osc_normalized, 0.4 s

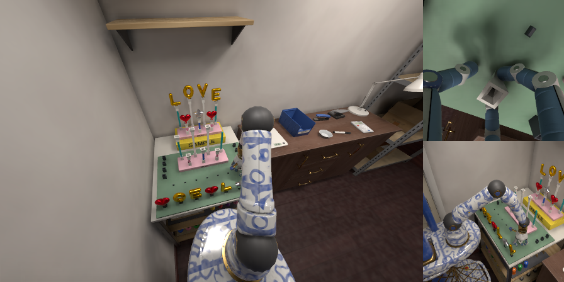R 473 -167 28, 0 0 -100, 100 -1 0, 26, tips 0 -31 147, 15 6 143, -15 6 143. Base. Head -14 45. Camera 19 131 814, 68 -17 -71, -24 -97 0

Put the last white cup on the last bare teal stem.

[0.003, 0.001, 0.054, 0.000, 0.000, 0.000, 0.85, 0.000, 0.000, 0.000, 0.000, 0.000, 0.000, 0.000, 0.000, 0.000, 0.000, 0.000, 0.000, 0.000, 0.000]
